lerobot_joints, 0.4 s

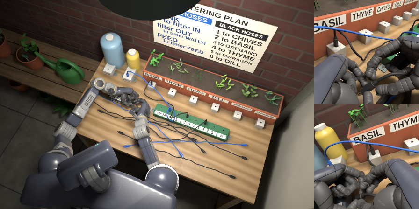R joints -11 9 -19 103 -19 -53 91, 540 5 927, 48 66 -57, 80 -60 -2, 17, tips 16 33 123, 23 64 124, 6 65 124, -10 40 64, -21 39 58. L joints 21 53 -53 53 91 -73 -19, 550 15 899, -47 -48 -74, -71 71 0, 2, tips 18 -35 106, 19 -57 107, 6 -45 63, -10 -42 56, -22 -42 51. Torso joints 588. Base. Camera -111 -236 2372, 42 7 -91, 14 -99 -2
{"right_j1.pos": -11.0, "right_j2.pos": 8.7, "right_j3.pos": -18.7, "right_j4.pos": 103.1, "right_j5.pos": -18.8, "right_j6.pos": -52.6, "right_j7.pos": 91.0, "right_grip.pos": 17, "right_thumb_x.pos": 15.6, "right_thumb_y.pos": 33.0, "right_thumb_z.pos": 123.0, "right_index_x.pos": 23.2, "right_index_y.pos": 64.4, "right_index_z.pos": 124.5, "right_middle_x.pos": 6.3, "right_middle_y.pos": 65.1, "right_middle_z.pos": 124.1, "right_ring_x.pos": -9.8, "right_ring_y.pos": 40.2, "right_ring_z.pos": 64.0, "right_little_x.pos": -21.5, "right_little_y.pos": 39.2, "right_little_z.pos": 57.8, "left_j1.pos": 20.9, "left_j2.pos": 53.3, "left_j3.pos": -52.6, "left_j4.pos": 53.2, "left_j5.pos": 90.6, "left_j6.pos": -73.4, "left_j7.pos": -18.7, "left_grip.pos": 2, "left_thumb_x.pos": 17.9, "left_thumb_y.pos": -34.6, "left_thumb_z.pos": 106.1, "left_index_x.pos": 18.6, "left_index_y.pos": -57.2, "left_index_z.pos": 107.3, "left_middle_x.pos": 6.5, "left_middle_y.pos": -45.2, "left_middle_z.pos": 62.7, "left_ring_x.pos": -10.4, "left_ring_y.pos": -42.3, "left_ring_z.pos": 56.1, "left_little_x.pos": -22.0, "left_little_y.pos": -41.9, "left_little_z.pos": 50.8, "t1.pos": 588.1, "forward.pos": 0.0, "left.pos": 0.0, "turn_left.pos": 0.0}

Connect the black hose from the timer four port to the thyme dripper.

{"right_j1.pos": -11.0, "right_j2.pos": 8.8, "right_j3.pos": -18.8, "right_j4.pos": 103.0, "right_j5.pos": -19.0, "right_j6.pos": -52.5, "right_j7.pos": 91.0, "right_grip.pos": 20, "right_thumb_x.pos": 15.4, "right_thumb_y.pos": 29.6, "right_thumb_z.pos": 124.3, "right_index_x.pos": 23.5, "right_index_y.pos": 65.4, "right_index_z.pos": 125.5, "right_middle_x.pos": 6.1, "right_middle_y.pos": 65.2, "right_middle_z.pos": 125.5, "right_ring_x.pos": -9.8, "right_ring_y.pos": 40.1, "right_ring_z.pos": 66.4, "right_little_x.pos": -21.0, "right_little_y.pos": 39.0, "right_little_z.pos": 59.6, "left_j1.pos": 20.9, "left_j2.pos": 53.3, "left_j3.pos": -52.6, "left_j4.pos": 53.2, "left_j5.pos": 90.6, "left_j6.pos": -73.4, "left_j7.pos": -18.7, "left_grip.pos": 0, "left_thumb_x.pos": 19.0, "left_thumb_y.pos": -41.2, "left_thumb_z.pos": 102.9, "left_index_x.pos": 19.6, "left_index_y.pos": -51.8, "left_index_z.pos": 105.1, "left_middle_x.pos": 6.5, "left_middle_y.pos": -44.9, "left_middle_z.pos": 63.3, "left_ring_x.pos": -10.1, "left_ring_y.pos": -42.2, "left_ring_z.pos": 56.3, "left_little_x.pos": -21.7, "left_little_y.pos": -41.9, "left_little_z.pos": 50.8, "t1.pos": 588.1, "forward.pos": 0.0, "left.pos": 0.0, "turn_left.pos": 0.0}
